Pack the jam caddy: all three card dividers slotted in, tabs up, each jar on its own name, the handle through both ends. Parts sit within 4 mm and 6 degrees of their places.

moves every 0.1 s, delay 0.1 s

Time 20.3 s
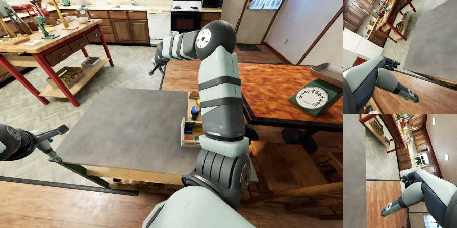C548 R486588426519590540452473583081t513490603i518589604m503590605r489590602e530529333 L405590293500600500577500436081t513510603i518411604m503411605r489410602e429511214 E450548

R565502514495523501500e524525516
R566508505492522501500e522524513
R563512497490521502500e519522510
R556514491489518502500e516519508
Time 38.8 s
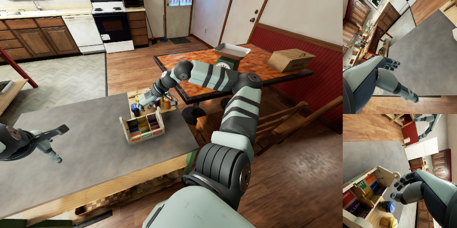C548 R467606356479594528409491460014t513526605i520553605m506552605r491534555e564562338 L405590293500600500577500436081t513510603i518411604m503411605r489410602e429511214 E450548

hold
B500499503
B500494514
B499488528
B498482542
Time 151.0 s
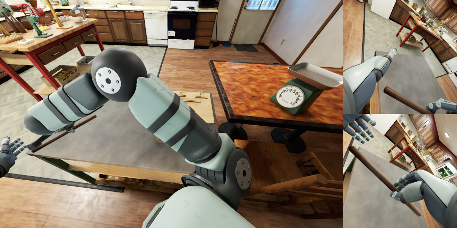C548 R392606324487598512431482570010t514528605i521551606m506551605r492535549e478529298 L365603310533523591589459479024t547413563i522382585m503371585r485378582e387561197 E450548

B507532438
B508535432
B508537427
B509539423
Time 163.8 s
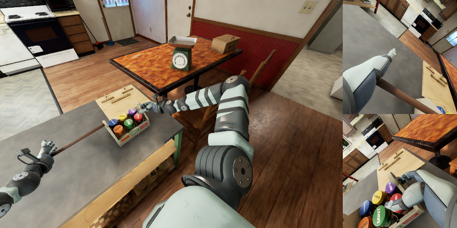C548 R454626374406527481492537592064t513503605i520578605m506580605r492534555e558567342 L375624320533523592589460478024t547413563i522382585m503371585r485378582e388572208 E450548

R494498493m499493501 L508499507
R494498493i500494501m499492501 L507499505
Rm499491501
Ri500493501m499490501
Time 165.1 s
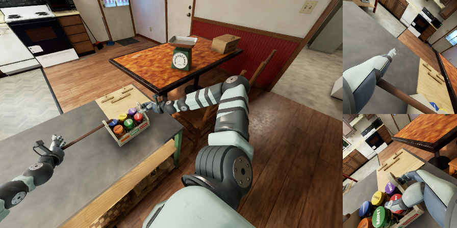C548 R454626374405527482493537593061t513503605i520576605m505578605r492534555e558567342 L383624328533523591589460478024t547413563i522382585m503371585r485378582e390574215 E450548

Rm499487499 L521498518
Rm499486499 L521499518
L521498517
L521498517
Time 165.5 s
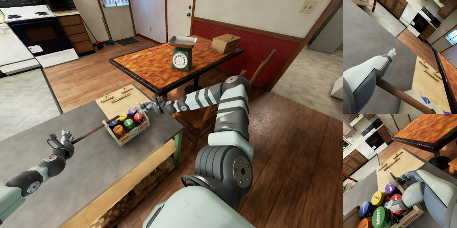C548 R454626374405527482493537593061t513503605i521575605m505577605r492534555e558567342 L390624334533523591589460478024t547413563i522382585m503371585r485378582e392574221 E450548

Ri500493501m500485499 L521498517
L521498518
L521498518
Ri499493501 L521498517
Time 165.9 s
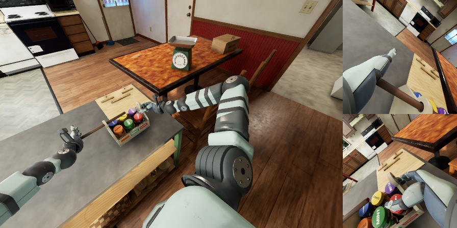C548 R454626374405527482493537593061t513503605i521575605m506577605r492534555e558567342 L397624341533523591589460478024t547413563i522382585m503371585r485378582e395575228 E450548

R495497492m499484499 L521498517
Ri499494500 L522498517
Rm499484498 L521498517
L520498516
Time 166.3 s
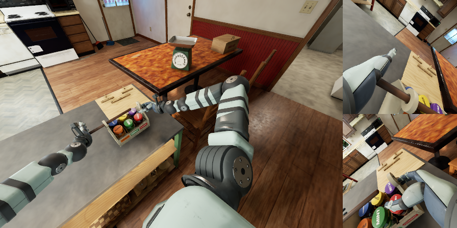C548 R454626374405527482493537593060t513503605i520575605m505577605r492534555e558567341 L403624347533523591589460478024t547413563i522382585m503371585r485378582e399575234 E450548

L517498514
Rm499484498 L512498509
L508497504
Ri500495500
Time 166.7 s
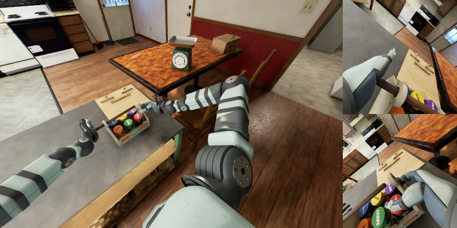C548 R454626374405527482493537593060t513503605i520575605m505576605r492534555e558567341 L406624350533523591589460478024t547413563i522382585m503371585r485378582e402576237 E450548

Rm500484498
hold
R496497492i500496501m500483498 L506497503
R497497494 L508497505
L509497506
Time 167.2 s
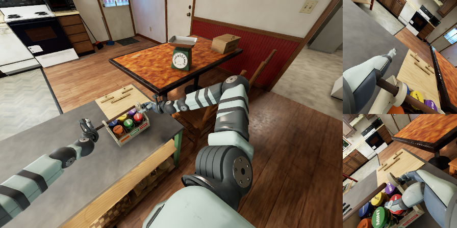C548 R454626374406527481492537593060t513503605i520575605m505576605r492534555e558567341 L407624351533523591589460478024t547413563i522382585m503371585r485378582e402576238 E450548

L509497506
Ri500497500 L509497506
L510497506
Ri500498500 L510498506
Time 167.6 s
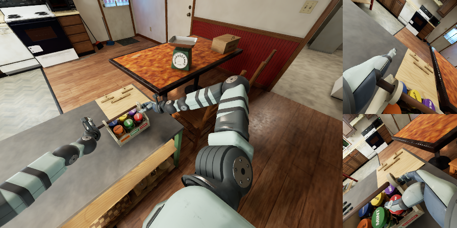C548 R454626375406527481492537593059t513503605i520574606m505575605r492534555e558567341 L409624353533523591589460478024t547413563i522382585m503371585r485378582e404576240 E450548

L510498507
L510498507
Ri500499500 L509498506
L508498504
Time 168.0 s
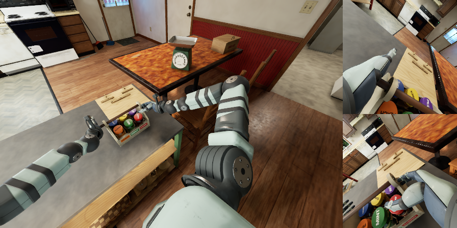C548 R454626375406527481492537593059t513503605i520574606m505575605r492534555e558567341 L411624355533523591589460478024t547413563i522382585m503371585r485378582e405577242 E450548

Rm500485498
hold
Ri501500500
hold
L507498503
L508498505
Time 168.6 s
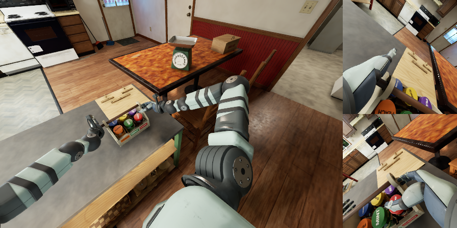C548 R454626375406527481492537592060t513503605i520575605m505575605r492534555e558567342 L411624355533523591589460478024t547413563i522382585m503371585r485378582e406577242 E450548

L509498506
Rm500486498 L510498507
Ri500500499m500486497 L511498507
L511498506
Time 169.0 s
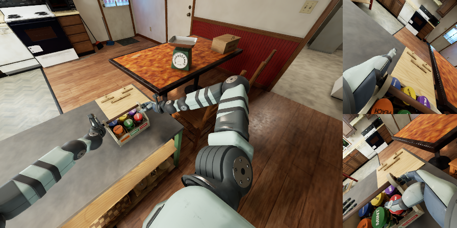C548 R454626375406527481492537593060t513503605i520575605m505575605r492534555e558567342 L413624357533523591589460478024t547413563i522382585m503371585r485378582e408577244 E450548

L509498504
Ri499500500
Rm500485499
hold
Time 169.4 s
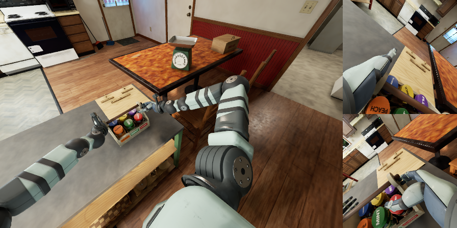C548 R454626375406527481492537592060t513503605i520576605m505576605r492534555e558567341 L414624358533523591589460478024t547413563i522382585m503371585r485378582e408577245 E450548

R498497494i500499501 L505498501
R500497496 L501498498
R503497499t500498500i500501501m500487499 L498497493
R507495501t500495500i500505500m500493500 L494493484
R511493502t500491500i500509500m500502501 L491488475
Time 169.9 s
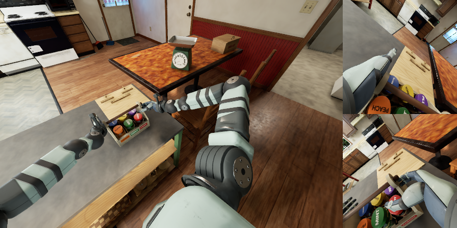C548 R456625375406526479490538592058t513501605i520577606m505566604r492534555e560567340 L413623355533523592589459478024t547413563i522382585m503371585r485378582e405576242 E450548

R519490504t500492500i500508500m500514502 L490484469
R526487506m500517501 L490483466
R529485506m500513500e537549474 L490481465e481488469
R529484505m500507499e527548474 L491482466e484489469
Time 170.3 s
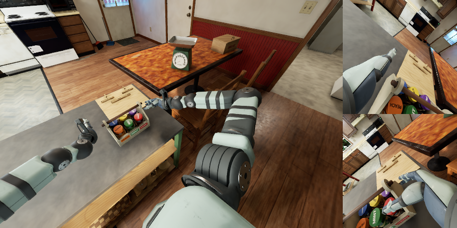C548 R466620379406526479490538592078t513493604i520586606m505582606r492534555e574582333 L409615342532523592589459479024t547413563i522382585m503371585r485378582e397570230 E450548

R530484505500500500500m500503499 L492486472e488490474
R528485506 L494490479e492494482
R523489505 L497495489
R516492503
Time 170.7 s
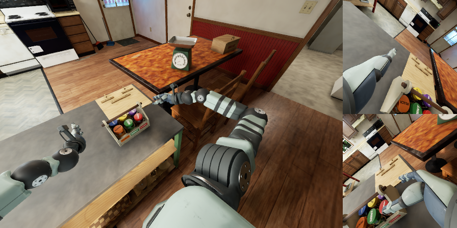C548 R478614382406526480490538592079t513493604i520585606m506585605r492534555e581593325 L406611333532523592589459479024t547413563i522382585m503371585r485378582e393567222 E450548

R509495501 L500499499
hold
hold
hold
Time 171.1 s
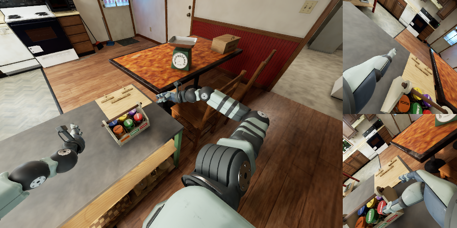C548 R480613382406526479490538592079t513493604i520585606m506585605r492534555e581594323 L406611333533523592589459479024t547413563i522382585m503371585r485378582e393567222 E450548

hold
hold
R499499498 L499499498
L498499497
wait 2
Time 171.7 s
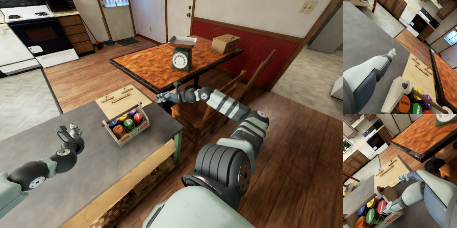C548 R479613382406526479490538592079t513493604i520585606m506585605r492534555e581594324 L406611333532523592589459479024t547413563i522382585m503371585r485378582e392567221 E450548

hold
hold
hold
hold
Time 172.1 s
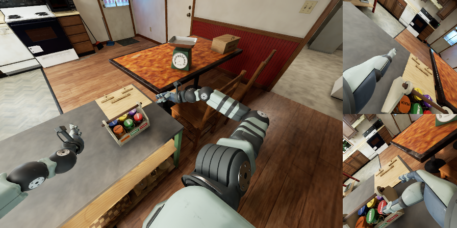C548 R479613382406526479490538592079t513493604i520585606m506585605r492534555e581594324 L406611333533523592589459479024t547413563i522382585m503371585r485378582e392567221 E450548

hold
hold
hold
hold
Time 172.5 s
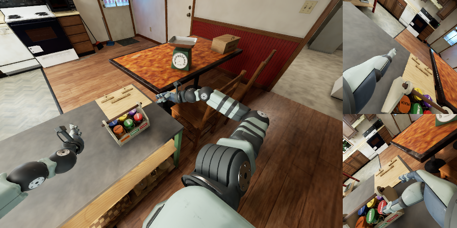C548 R479613382406526479490538592079t513493604i520585606m506585605r492534555e581594324 L406611333533523592589459479024t547413563i522382585m503371585r485378582e392567221 E450548

done
